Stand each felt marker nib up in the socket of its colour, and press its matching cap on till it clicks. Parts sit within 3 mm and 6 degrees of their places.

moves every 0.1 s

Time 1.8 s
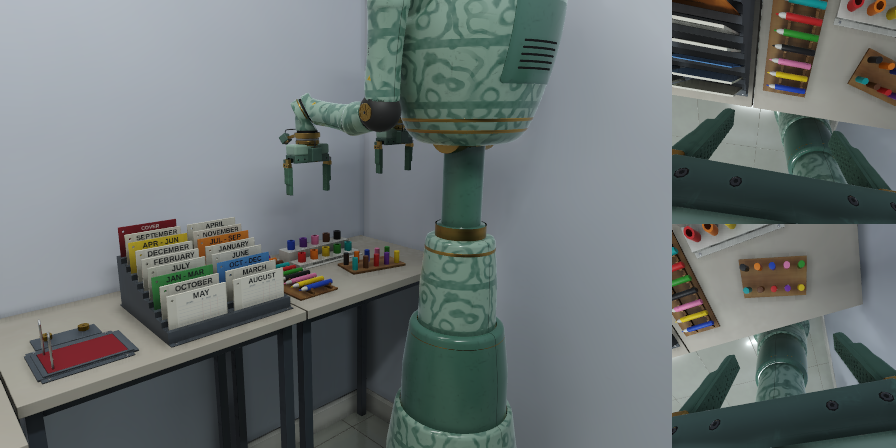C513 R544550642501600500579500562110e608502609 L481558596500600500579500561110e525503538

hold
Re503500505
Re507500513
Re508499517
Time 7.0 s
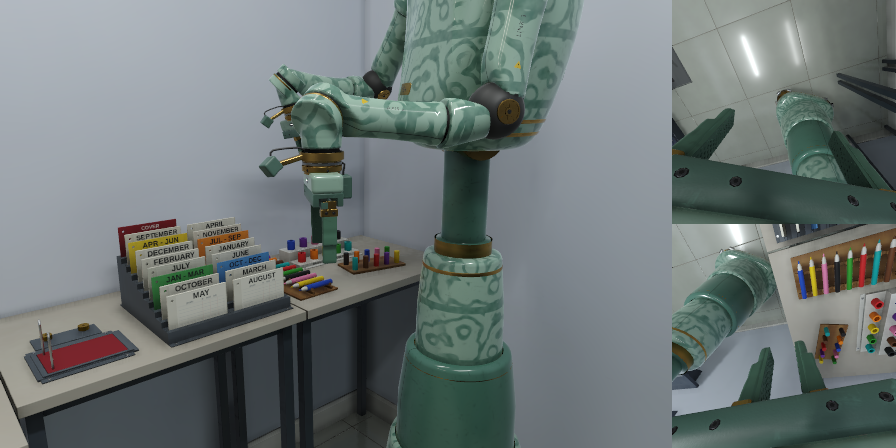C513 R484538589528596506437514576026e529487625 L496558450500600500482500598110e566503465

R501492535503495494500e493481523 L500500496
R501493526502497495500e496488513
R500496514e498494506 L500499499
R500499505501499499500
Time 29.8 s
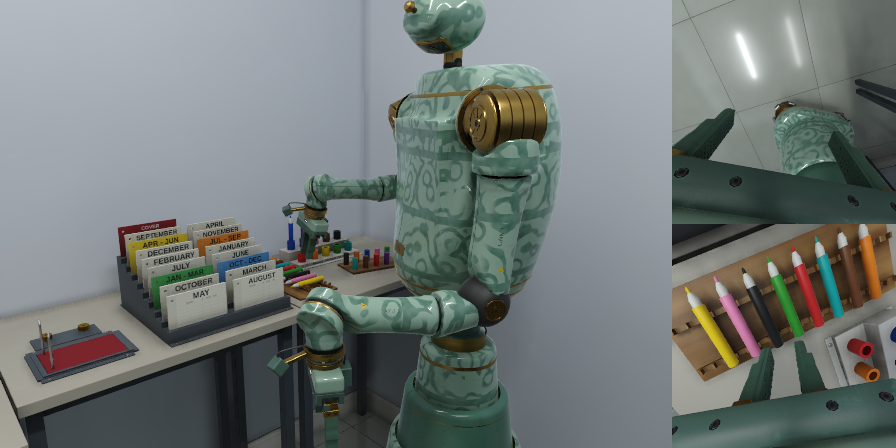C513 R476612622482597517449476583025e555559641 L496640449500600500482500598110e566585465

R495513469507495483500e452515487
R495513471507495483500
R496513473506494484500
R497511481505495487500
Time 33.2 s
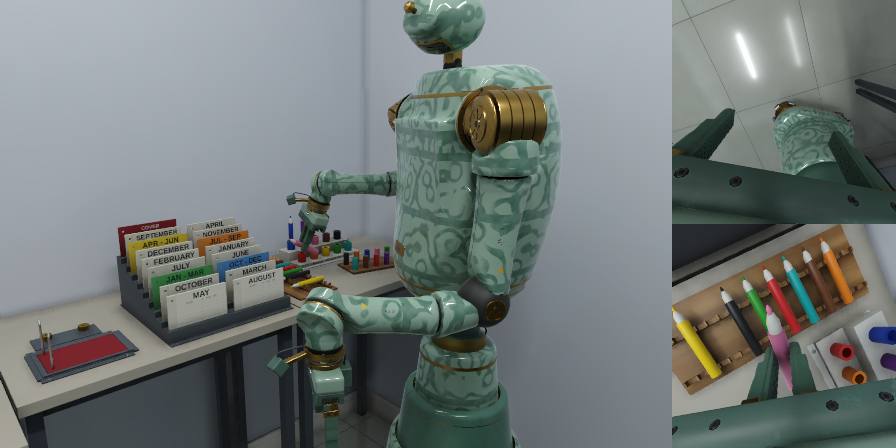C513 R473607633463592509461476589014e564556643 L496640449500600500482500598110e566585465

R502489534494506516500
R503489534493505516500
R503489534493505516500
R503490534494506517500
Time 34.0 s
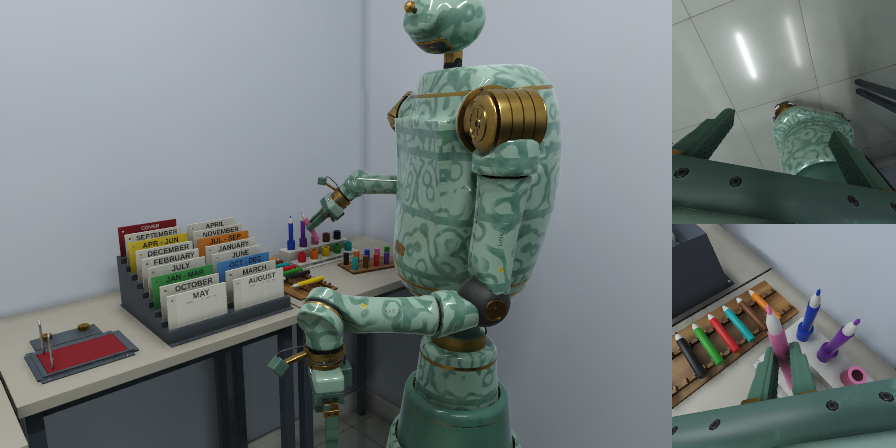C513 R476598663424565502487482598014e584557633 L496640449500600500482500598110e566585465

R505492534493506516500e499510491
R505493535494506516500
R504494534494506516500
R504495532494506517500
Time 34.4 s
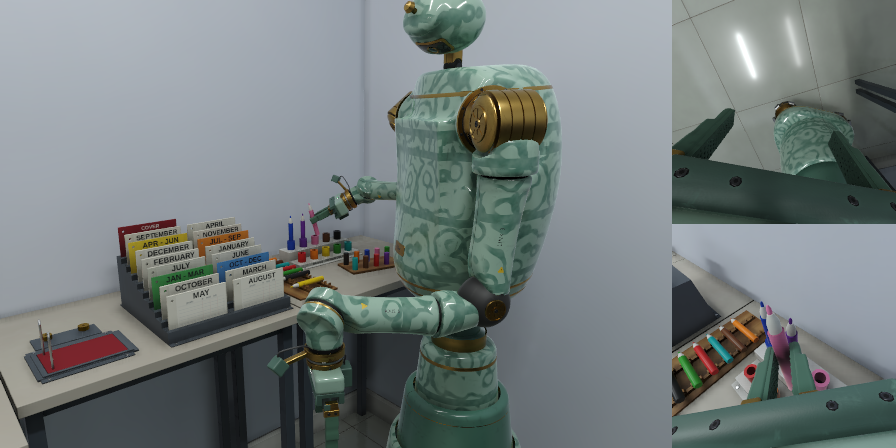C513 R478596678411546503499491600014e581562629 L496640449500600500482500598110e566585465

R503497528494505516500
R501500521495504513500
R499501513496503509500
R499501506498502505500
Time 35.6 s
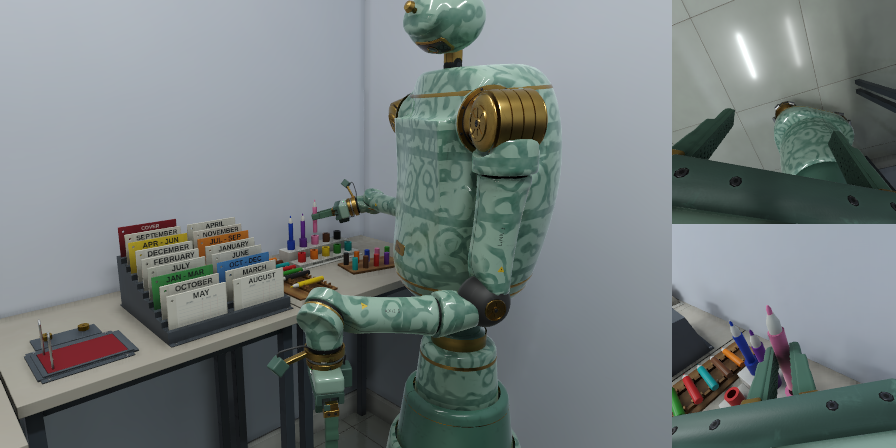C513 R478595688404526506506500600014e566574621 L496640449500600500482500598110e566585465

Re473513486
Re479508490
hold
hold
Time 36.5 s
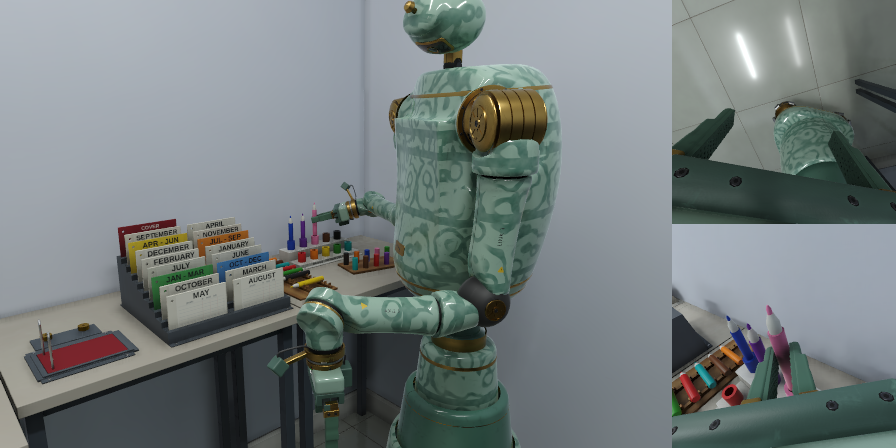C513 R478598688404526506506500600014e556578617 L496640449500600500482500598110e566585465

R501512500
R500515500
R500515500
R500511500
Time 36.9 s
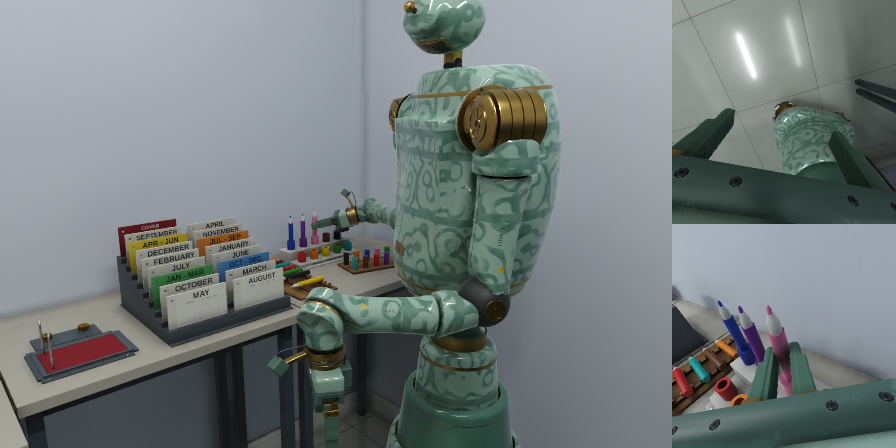C513 R478604688404526506506500600014e554578617 L496640449500600500482500598110e566585465

R501506500
hold
hold
R500499500500500499511
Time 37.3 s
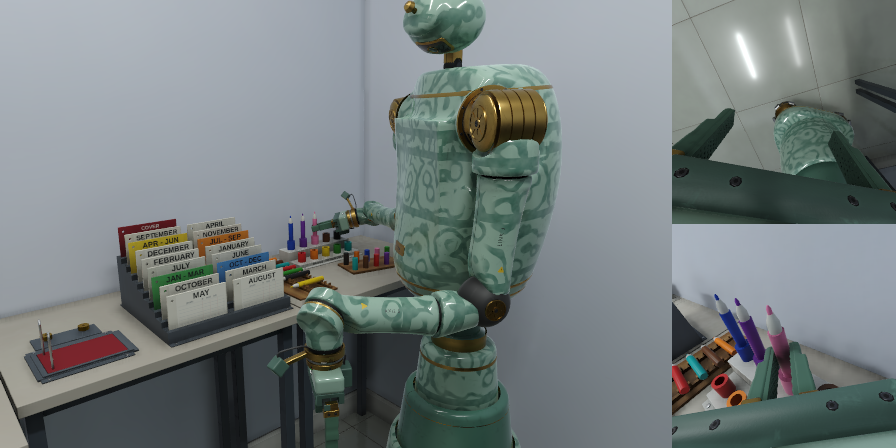C513 R478606688404526506506500600014e554578617 L496640449500600500482500598110e566585465

R501498500
R507493499501499496500
R514488498503497492500
R522482497506496488500
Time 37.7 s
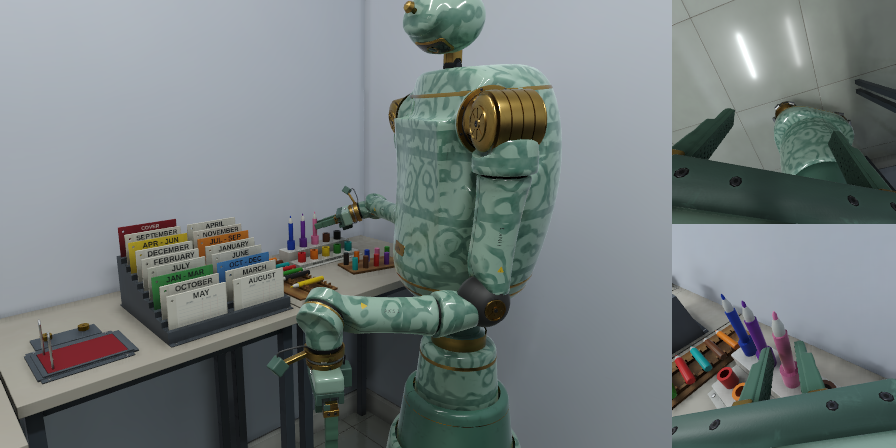C513 R482602687406534505504496600025e559577617 L496640449500600500482500598110e566585465

R526479494507495485500
R524480483507494483500
R517485472507493483500e532492495
R507494464507493484500e523496491
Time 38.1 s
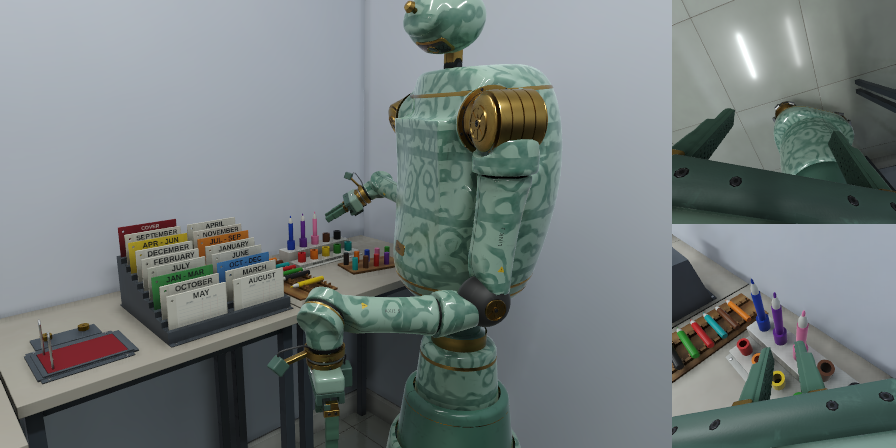C513 R491595679417556502493485599025e574573617 L496640449500600500482500598110e566585465

R497502460507493484500e515498492
R489508461507494483500e507499496
R485511461507494483500e500500501
R481512464506494483500e493500506
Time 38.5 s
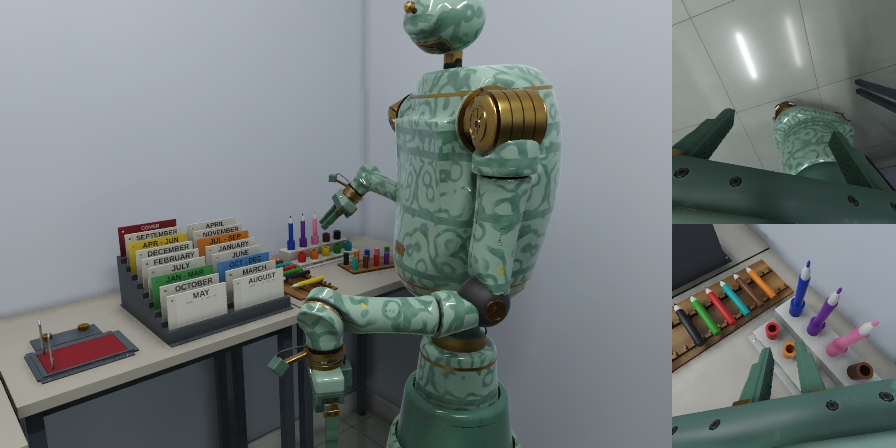C513 R486599662434575503479478595025e578573615 L496640449500600500482500598110e566585465

R478512467506493483500e485500511
R473511471507493484500e476500516
R470512475507494483500e467500520
R467512479507494483500e458499523
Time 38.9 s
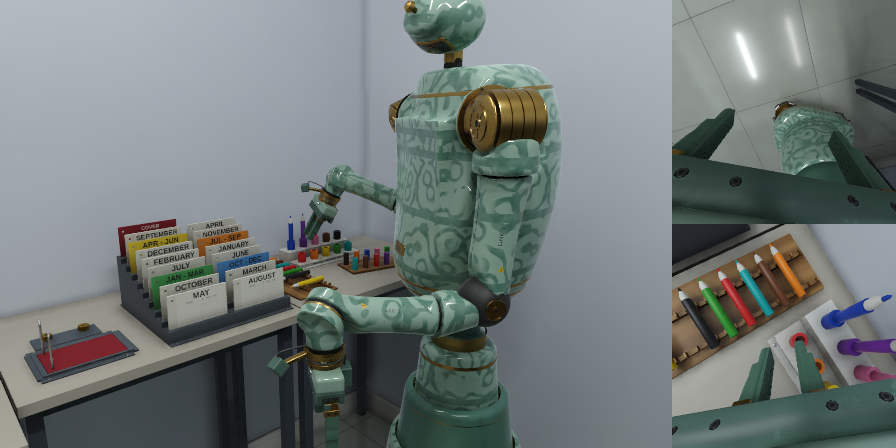C513 R474604650455589506465476590025e567573621 L496640449500600500482500598110e566585465

R464512484506494483500e451496522
R463511489506494483500e445494518
R462510492507493483500e440492513
R462512493507493484500e440491505
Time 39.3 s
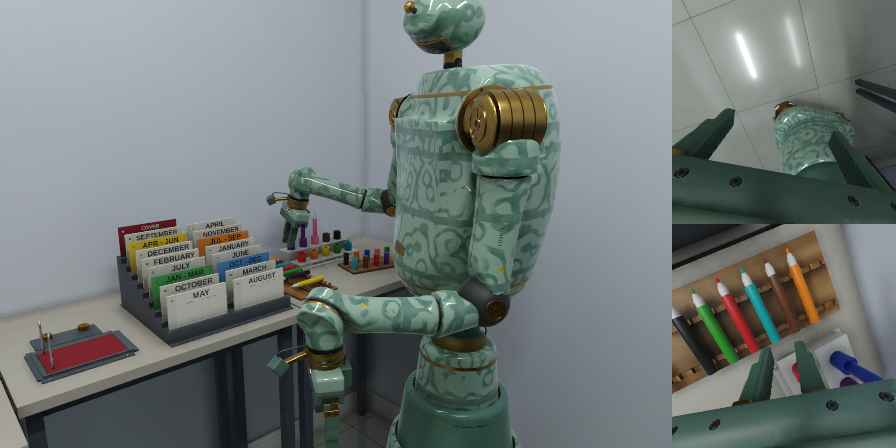C513 R458609645478597513450477584025e544571629 L496640449500600500482500598110e566585465

R462513494507494484500e439490497
R467516494507494484500
R473518495507494484500
R483518496506495487500
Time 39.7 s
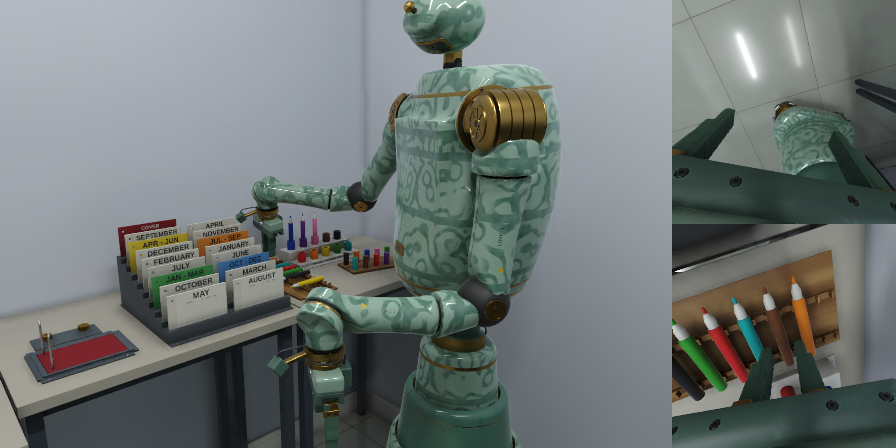C513 R445617643501597523438482577025e519566625 L496640449500600500482500598110e566585465

R493516497504496490500
R499510498502497495500
hold
hold
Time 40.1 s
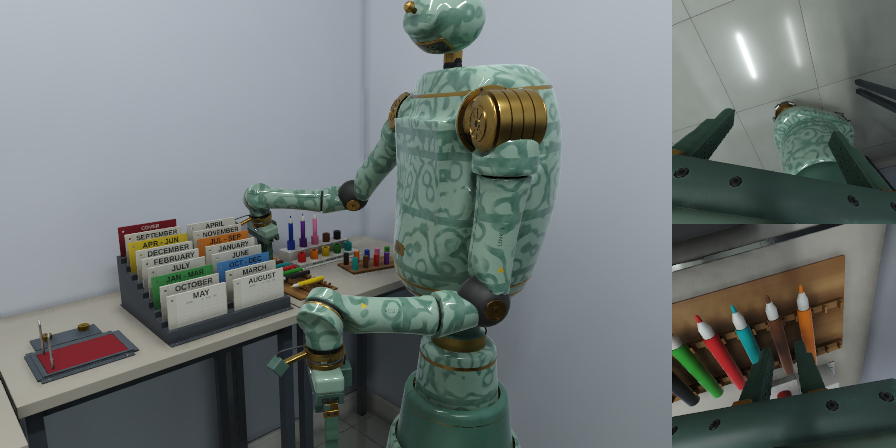C513 R444620643506596526435484574025e512565622 L496640449500600500482500598110e566585465

R501500499
R501502499
R500509500
R500516500
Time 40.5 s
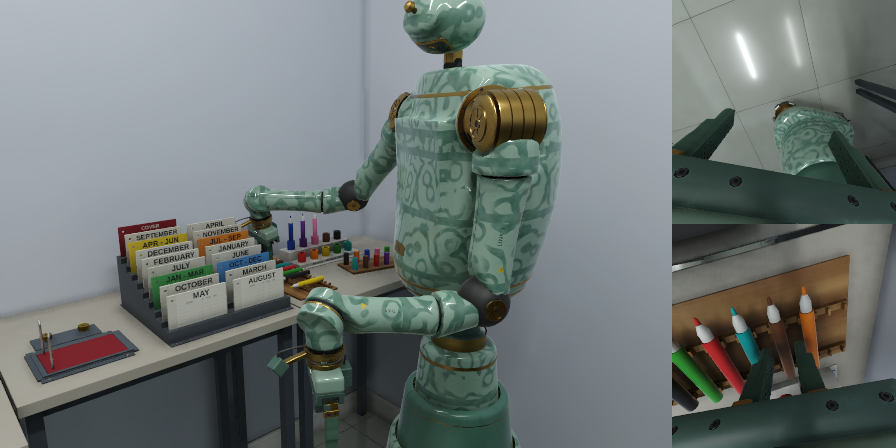C513 R444623643506596526435484574025e513565622 L496640449500600500482500598110e566585465

R499516501
R499513501
R499507501
R500503500
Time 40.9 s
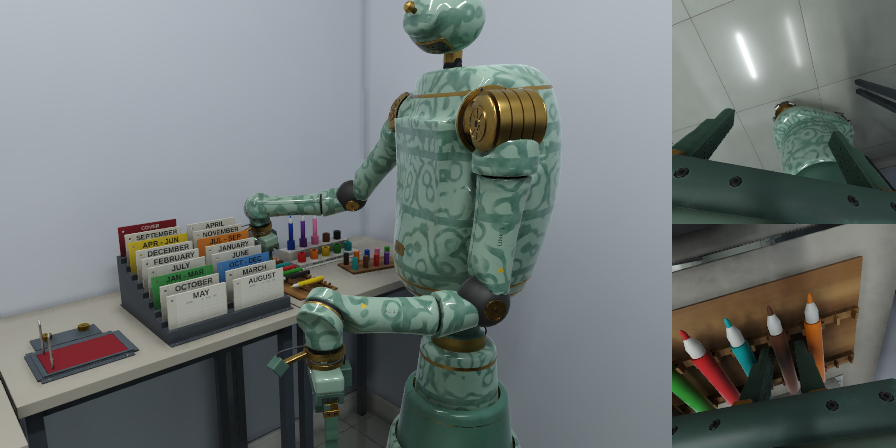C513 R443628643506596526435484574025e511565621 L496640449500600500482500598110e566585465

hold
hold
R500500500499500500474
hold
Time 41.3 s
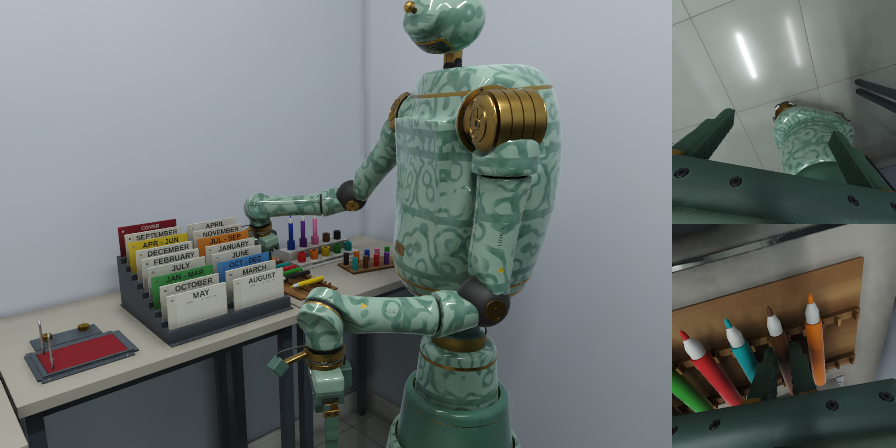C513 R443628643506597525435485574014e511565621 L496640449500600500482500598110e566585465

hold
hold
R500498500
R500492499499502504500
R502484500497503508500
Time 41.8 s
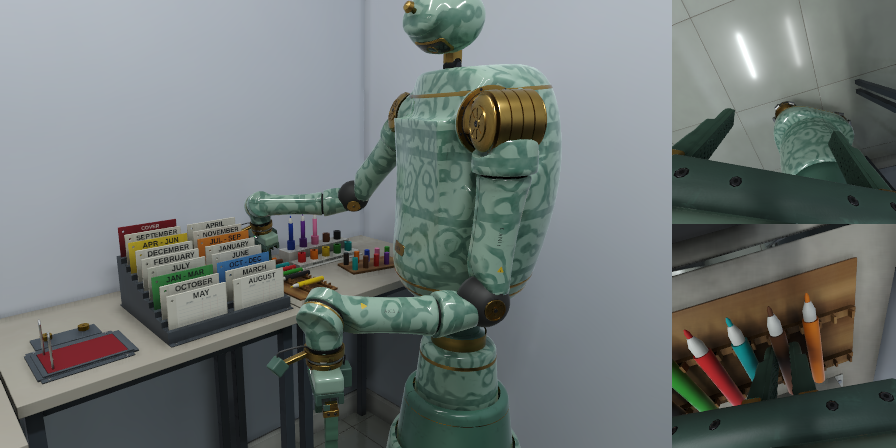C513 R443626643503597524437483576014e513565622 L495640449500600500482500598110e566585465

R506477504495504512500
R511474509493505514500
R515475513493505515500
R518477517493505516500
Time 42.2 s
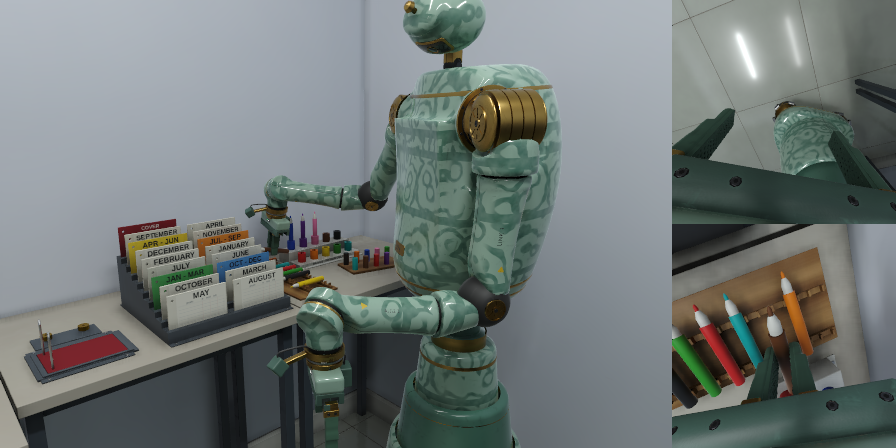C513 R448615647483597515447478582014e527566630 L496640449500600500482500598110e566585465

R520480518493506516500
R522481520493506516500e543503506
R523483521493505516500
R523484521493505516500
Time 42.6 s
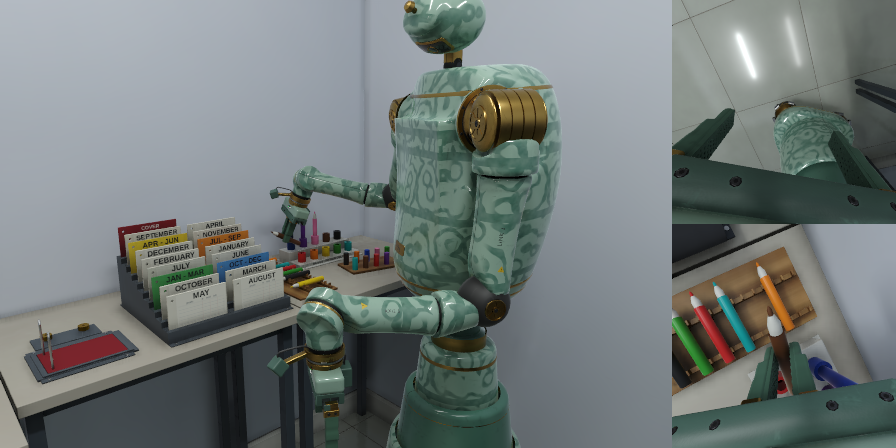C513 R458607656461592507459476588014e546567634 L496640449500600500482500598110e566585465

R523485521493506516500
R524486521494506515500
R525487522494505516500
R525487522494505516500e526507484
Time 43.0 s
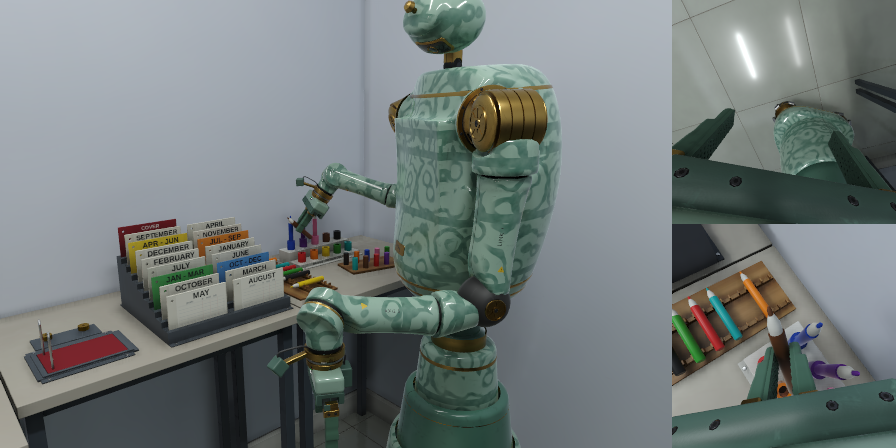C513 R468600666440580502472477593014e561569630 L496640449500600500482500598110e566585465

R525488523493506516500
R525489523493506516500
R525490524494505516500
R526490524494505516500
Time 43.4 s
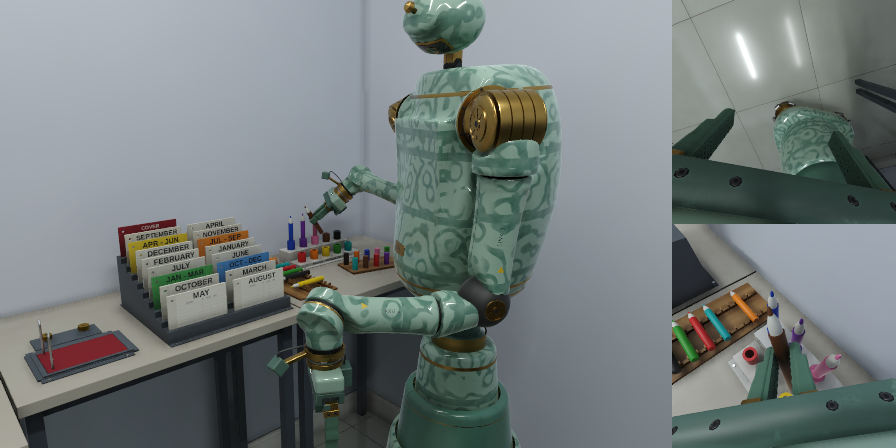C513 R479596676423564501485481597014e570571624 L496640449500600500482500598110e566585465

R525491525493506516500
R523492526493506516500e500504493
R520495528493506516500
R516498528494505516500
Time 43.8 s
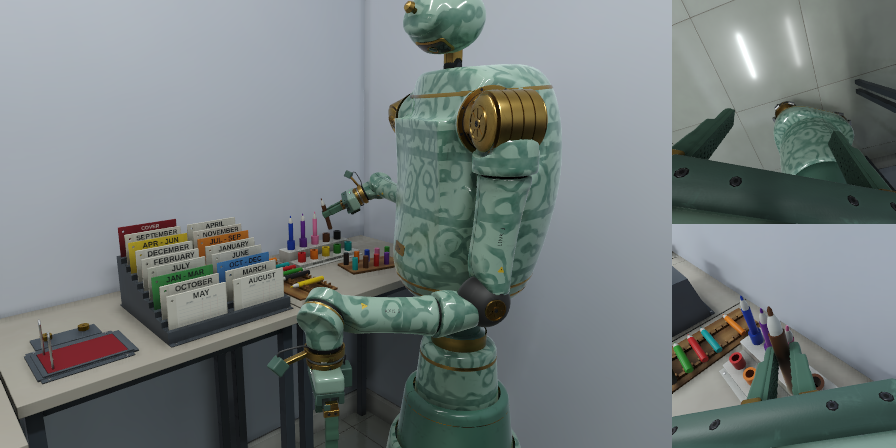C513 R489593688410543502497490599014e571572622 L496640449500600500482500598110e566585465

R507502526494506516500
R498505520494506515500
R494506514494505513500
R495505508496503509500
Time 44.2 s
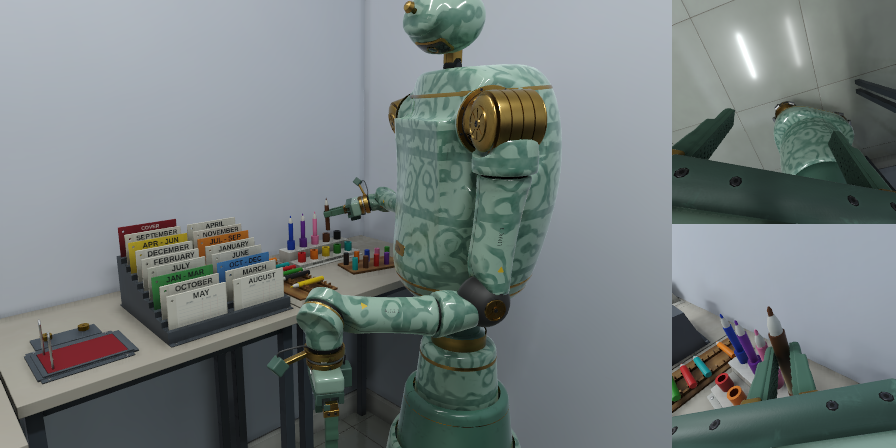C513 R488595696403524506506499600014e563573623 L496640449500600500482500598110e566585465

R497502504498502505500
hold
hold
R500503500500500499500
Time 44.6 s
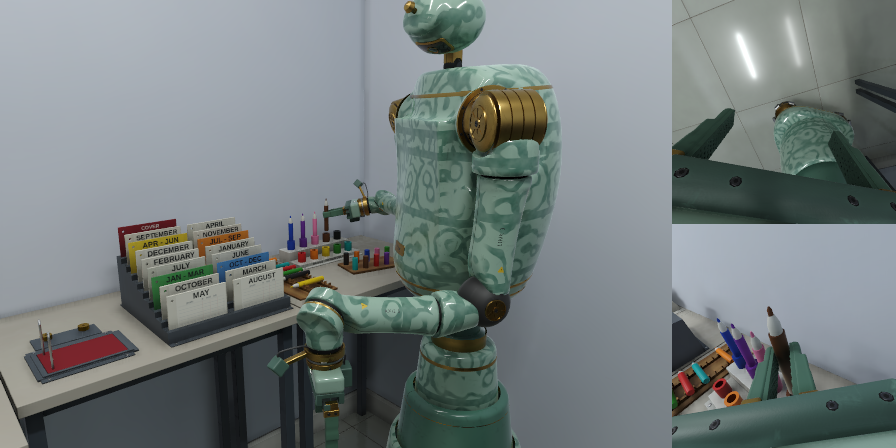C513 R488595696403521507507500600014e561573624 L496640449500600500482500598110e566585465

R500507500
R499509500
R500509499
R500512499
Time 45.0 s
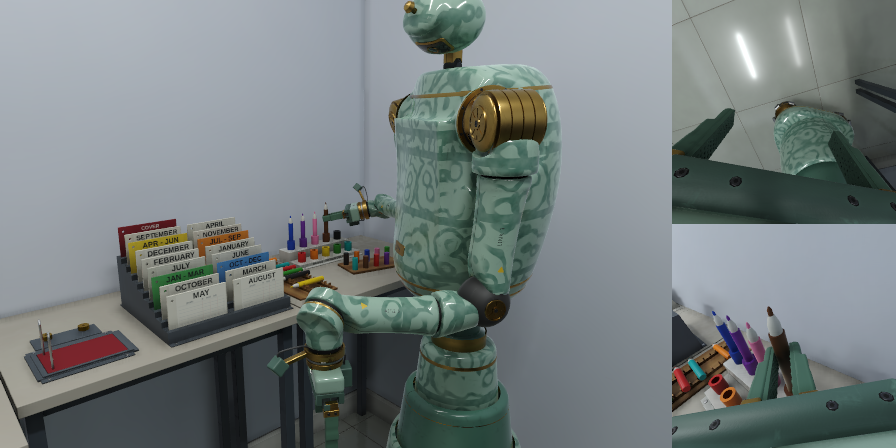C513 R487599696403521507507500600014e560574624 L496640449500600500482500598110e566585465

R501516500
R501514500
R500511500
R501506500
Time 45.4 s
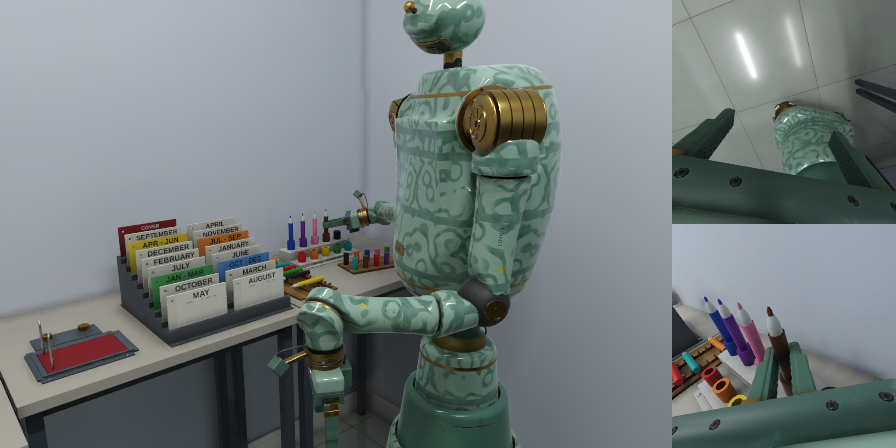C513 R487605696403522507507500600014e557573624 L496640449500600500482500598110e566585465

hold
hold
R501500500500500500511
R502498500500500499500
R506494499501498496500
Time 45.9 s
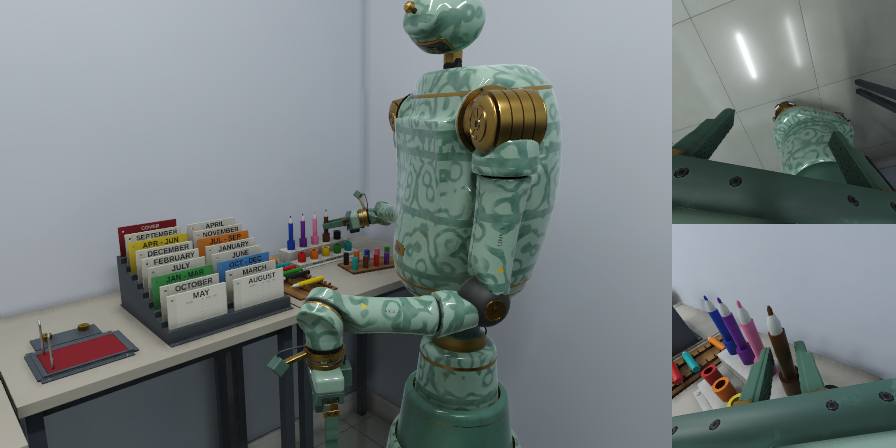C513 R488605696403522507507500600025e558573625 L496640449500600500482500598110e566585465

R512489498503497492500
R519484497504496488500
R523480495505494485500
R520482485505494484500
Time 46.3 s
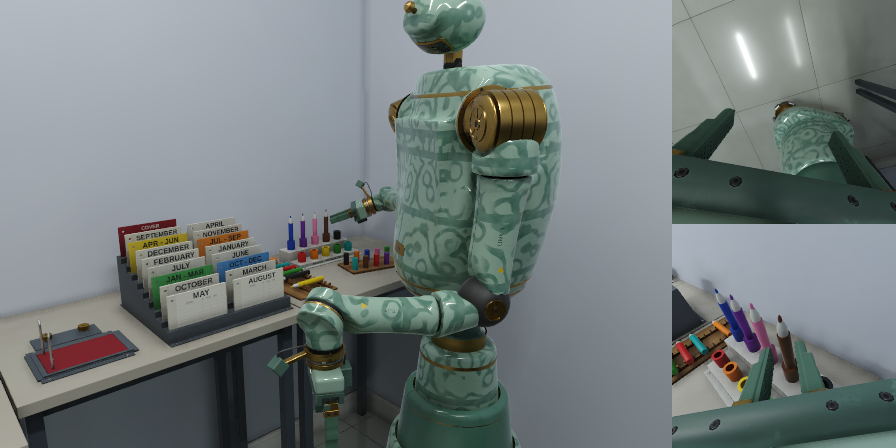C513 R495599695408538503500494600025e569571625 L496640449500600500482500598110e566585465

R515486475505494484500
R505494467505493484500
R496501464505493484500e517497491
R489507464505494484500
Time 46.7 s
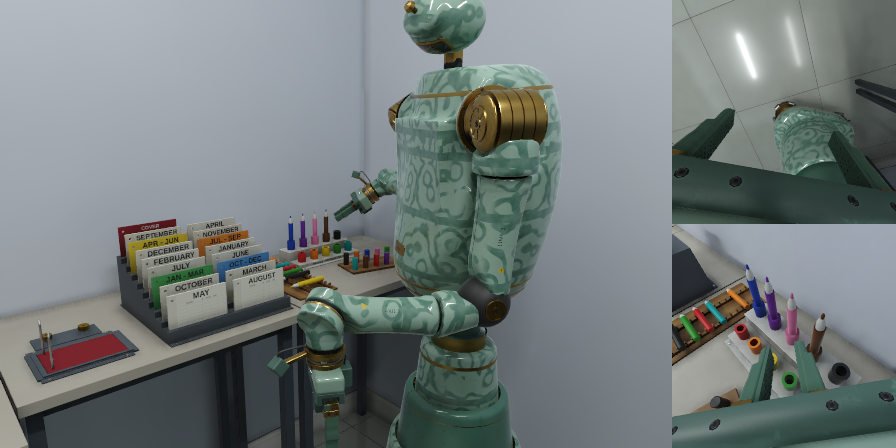C513 R498596682420559499489487599025e581568622 L496640449500600500481500598110e566585465

R486509465505494484500
R486510466505493484500
R486510466505493484500
R485510467505494484500e495497510
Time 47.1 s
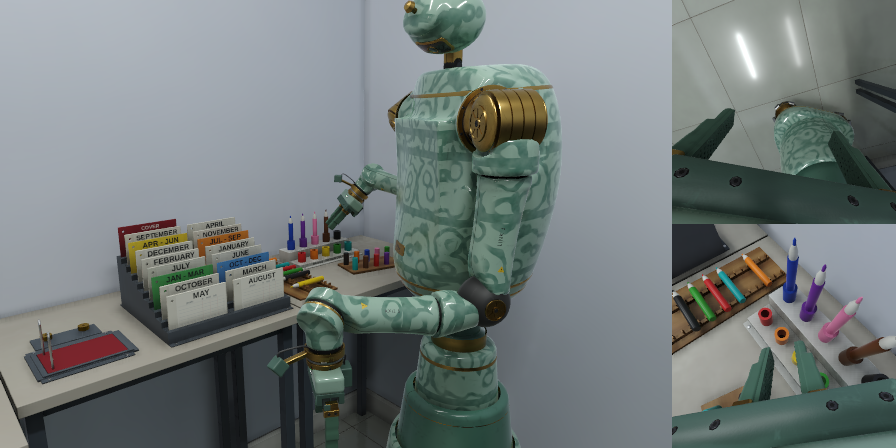C513 R492600667436577498477483596025e582566623 L496640449500600500482500598110e566585465

R484511467505493483500e489497513
R484511467505493483500e485496516
R485511467505494484500
R485511467505494484500
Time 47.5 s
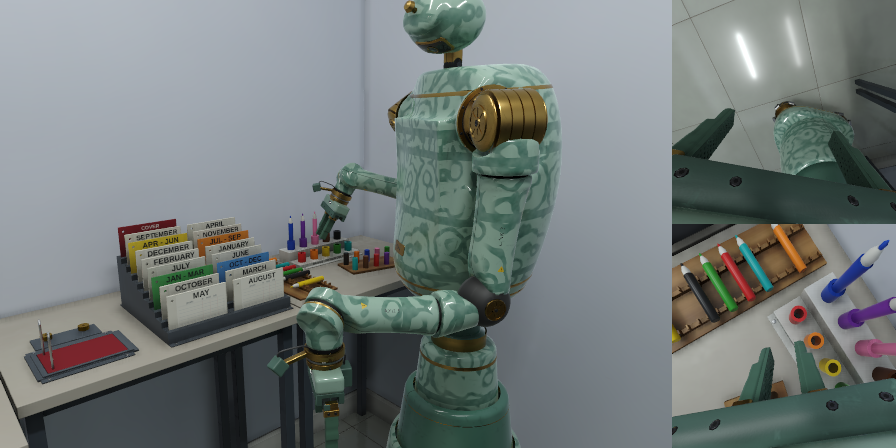C513 R485605653458591500463483591025e576565629 L496640449500600500482500598110e566585465

R485511468505494484500
R485510468505494484500
R485510467505494483500e459496518
R486511468505494483500
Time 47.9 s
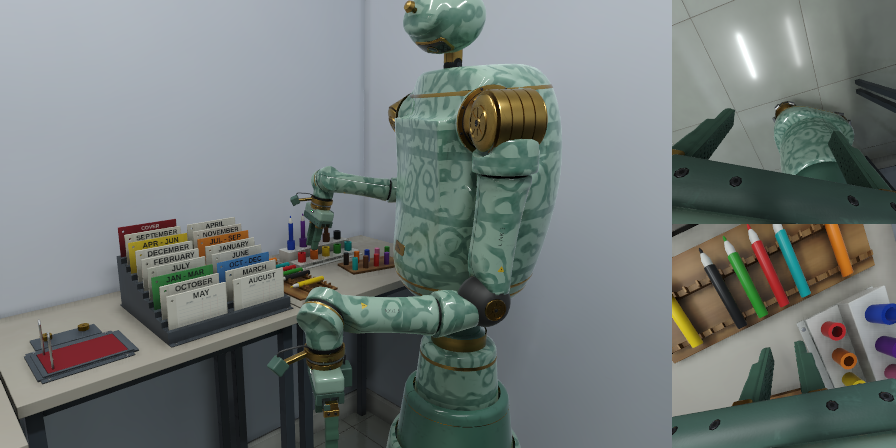C513 R479610639481598506451486586025e561563637 L496640449500600500482500598110e566585465

R486511468504494484500
R486511468504494484500
R486511468505494483500e447503494
R486512470505494483500e449506485
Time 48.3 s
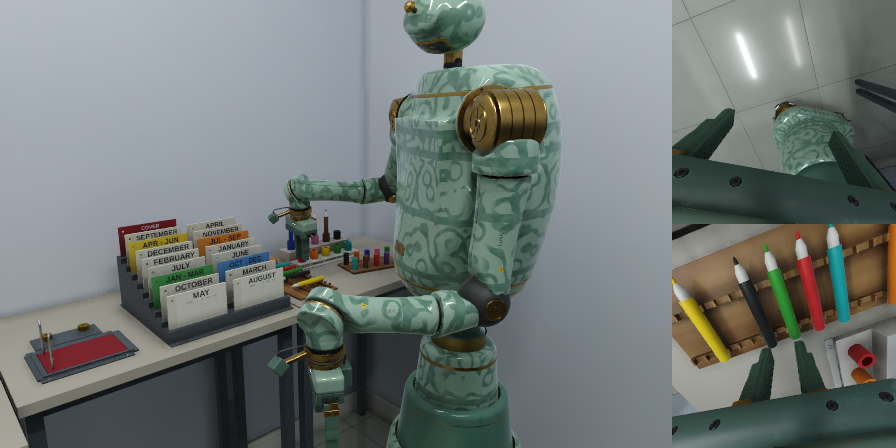C513 R473615625505599513441493581025e539562638 L496640449500600500482500598110e566585465

R488511474505494485500e455506480
R491510481504494487500
R495509488502496491500
R498506494501498495500
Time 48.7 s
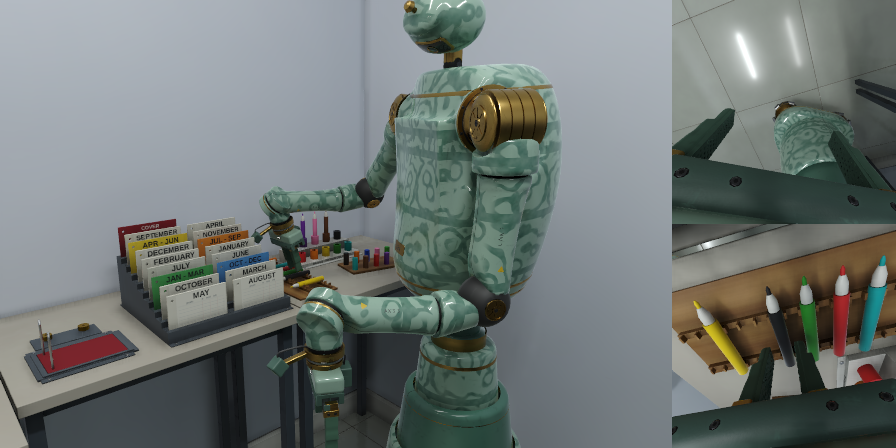C513 R469620617523595520435500576025e524564630 L496640449500600500482500598110e566585465

hold
hold
hold
R499508501
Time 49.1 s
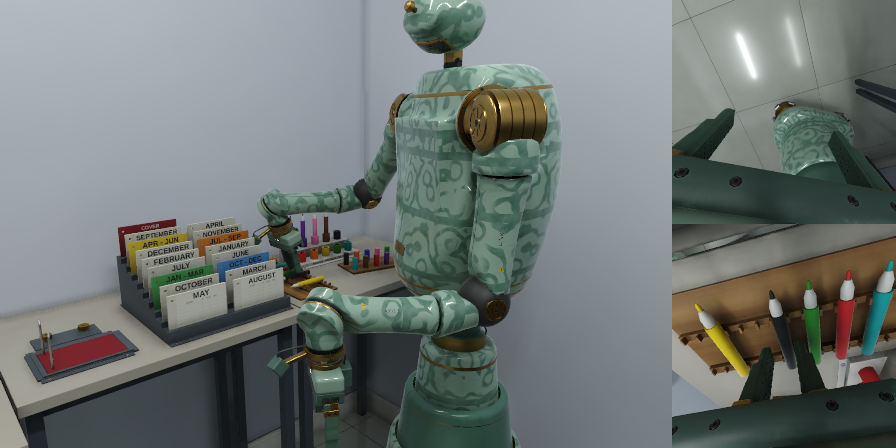C513 R468621616524595521434500575025e523565630 L496640449500600500482500598110e566585465

R498516501
R499516500
R500512500
R501508500
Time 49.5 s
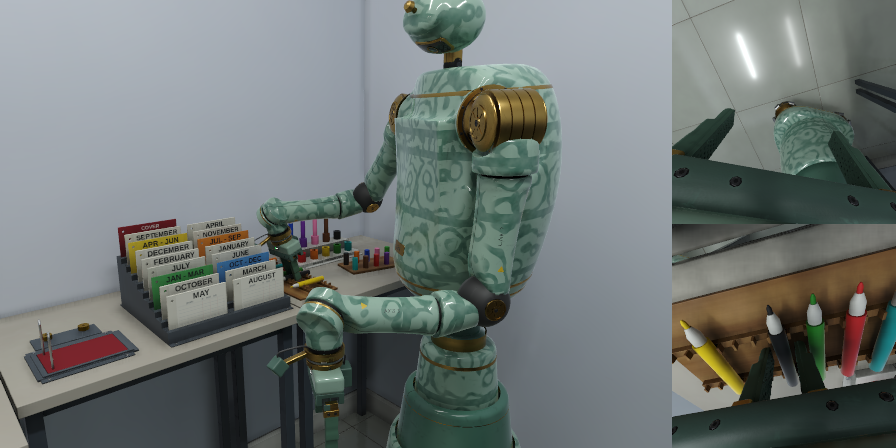C513 R468627616525595521434501575025e523567627 L496640449500600500482500598110e566585465

hold
R500500500
hold
R500500500500500501474
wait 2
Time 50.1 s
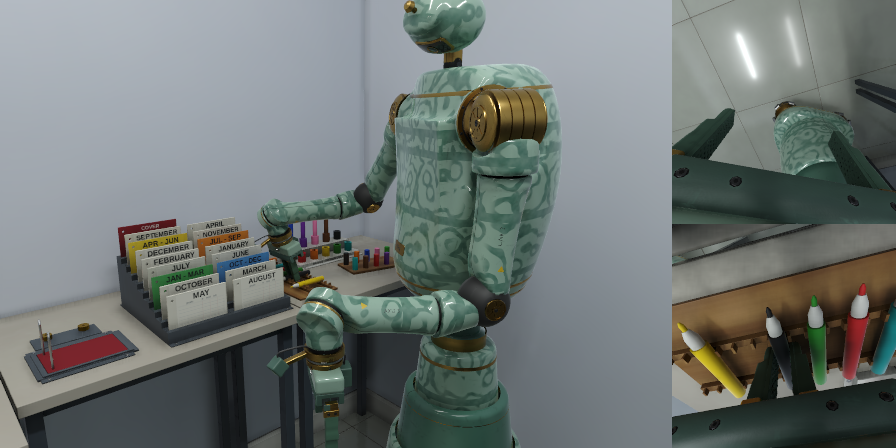C513 R468628616524595521434500575014e524567627 L496640449500600500482500598110e566585465

hold
R500495501499501502500
R499486502499503505500
R501479507498505509500e516495515
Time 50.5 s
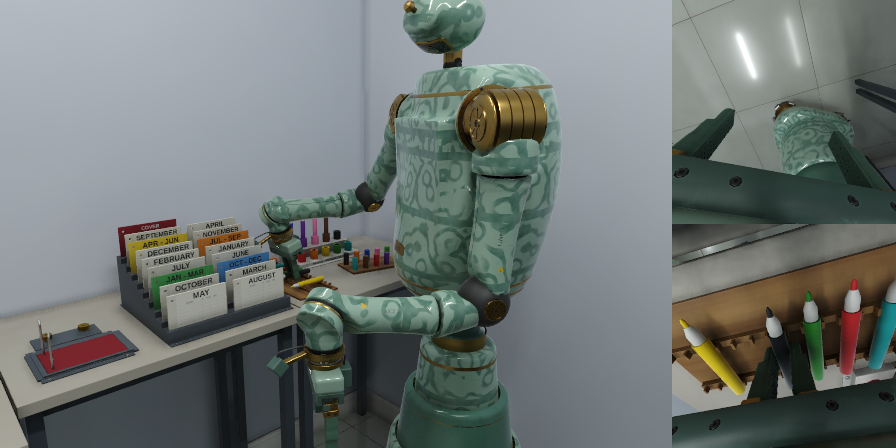C513 R468625617520596520436498577014e525566629 L496640449500600500482500598110e566585465

R503476515497507513500
R505476523497508515500
R507478529497508516500
R508481532497508516500e542489518
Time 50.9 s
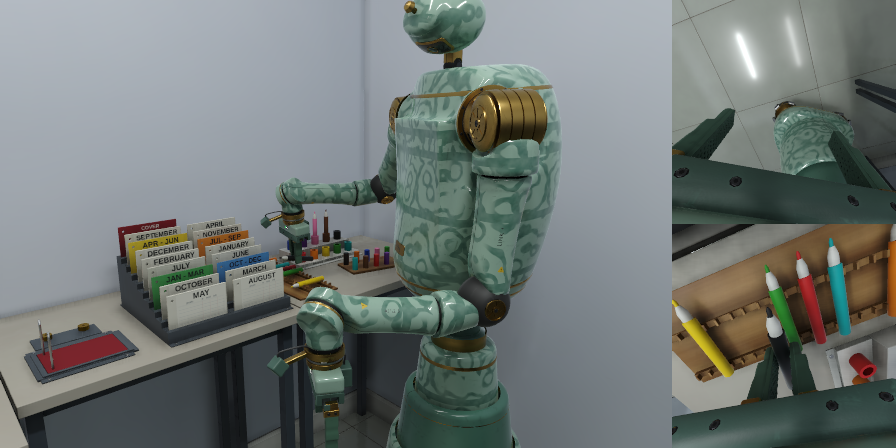C513 R469615626501599514446489583014e538561639 L496640449500600500482500598110e566585465

R509483534497508516500e545494510
R510485534497508516500e545498502
R511486534497509516500e544501495
R511486535497509516500
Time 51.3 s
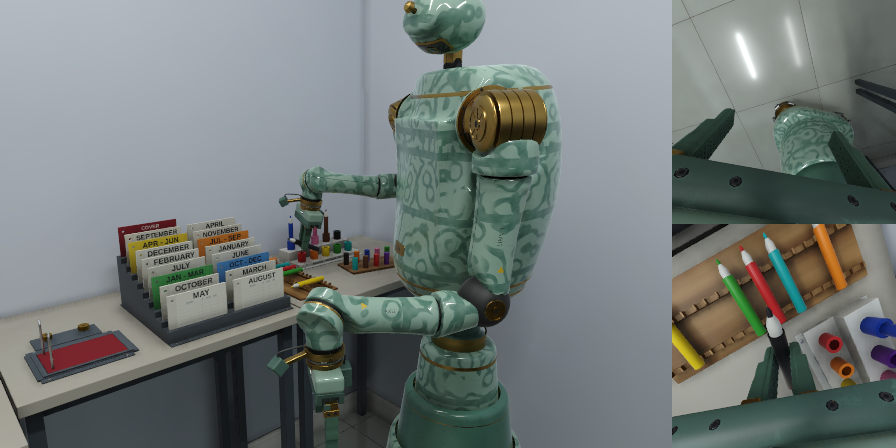C513 R473608640479597510460482590014e557560641 L496640449500600500481500598110e566585465

R512487536498509516500
R513488536498509517500
R513489535497508516500
R513489535497508516500
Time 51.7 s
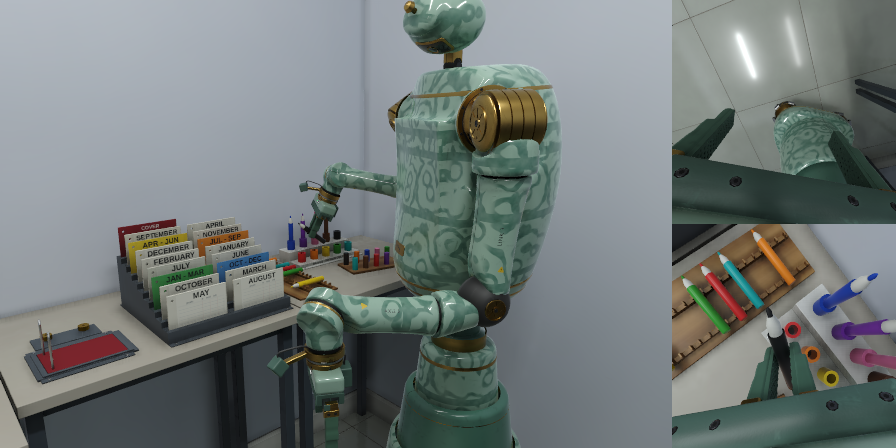C513 R479603656457590509477479595014e573561635 L496640449500600500482500598110e566585465

R513490535498509516500e520508479
R514490535498509516500e517509479
R515490534497508516500e513507482
R516490534497508517500
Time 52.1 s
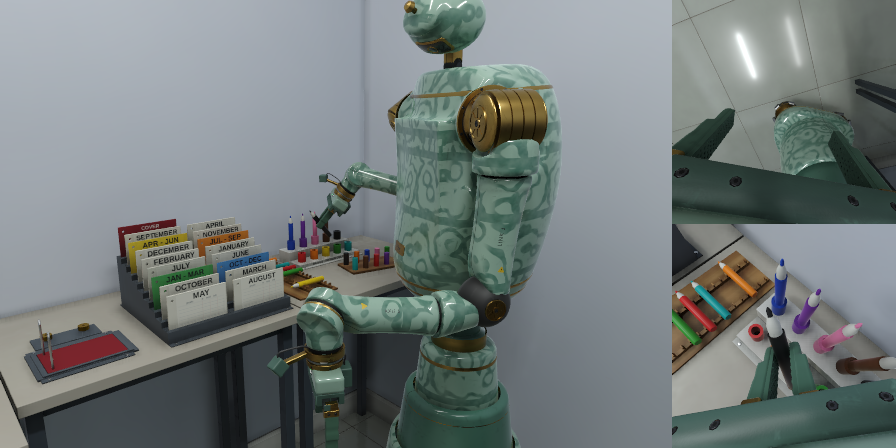C513 R485599671438577512494480598014e580564627 L496640449500600500482500598110e566585465

R516490535497509517500
R516491535497509516500
R515493534497509516500
R515494535497509516500
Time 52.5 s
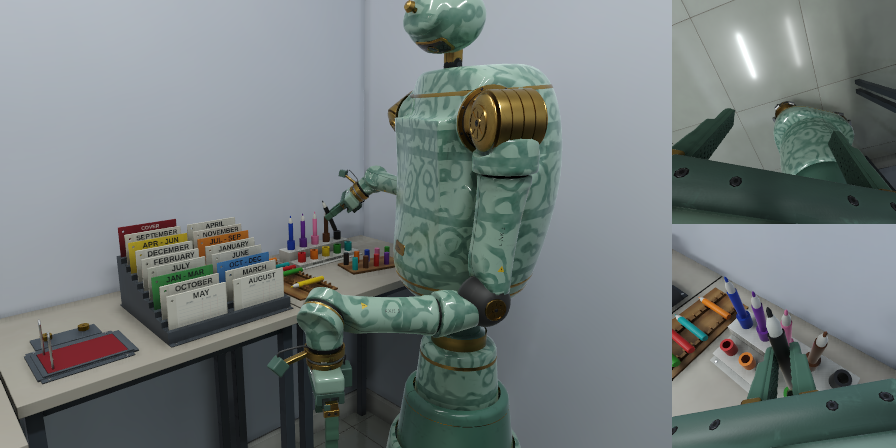C513 R492595686422561517511486598014e582566623 L496640449500600500482500598110e566585465

R515495535498509516500e489510495
R513497534498508516500e484511497
R510500532497508516500
R506503525497508515500
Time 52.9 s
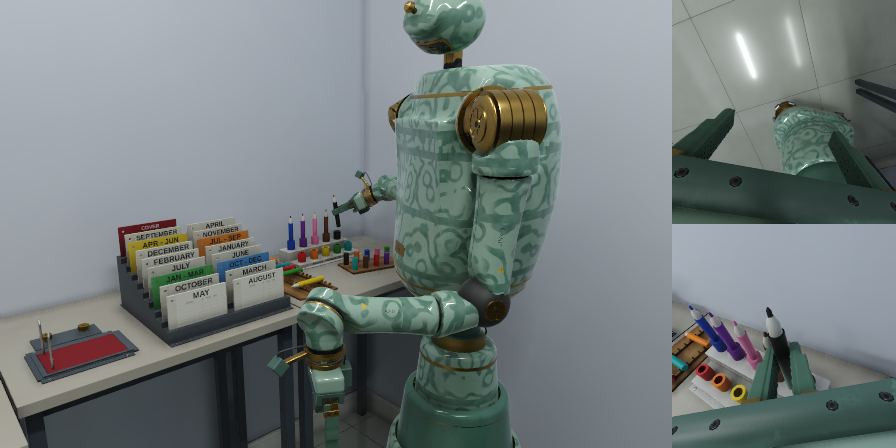C513 R497594701413541525525495597014e576570622 L496640449500600500482500598110e566585465

R501506516498507512500
R499506507499505507500
hold
R500500500
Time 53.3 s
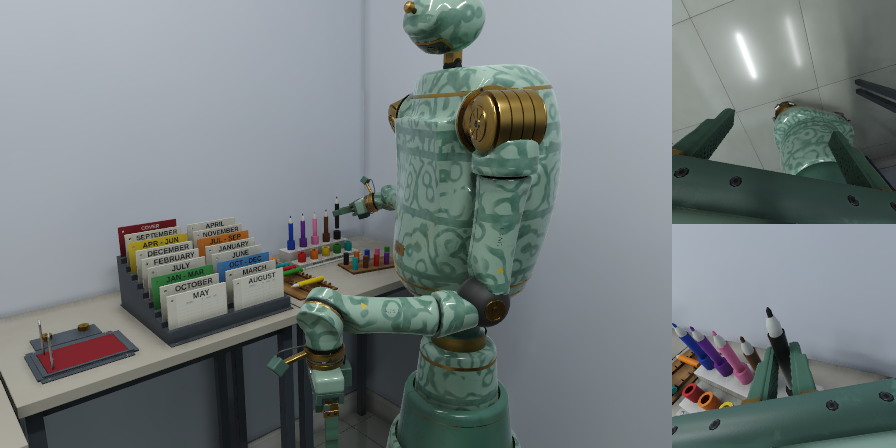C513 R497596705410532531532500595014e571573620 L496640449500600500482500598110e566585465

hold
hold
R500504500
R500508500
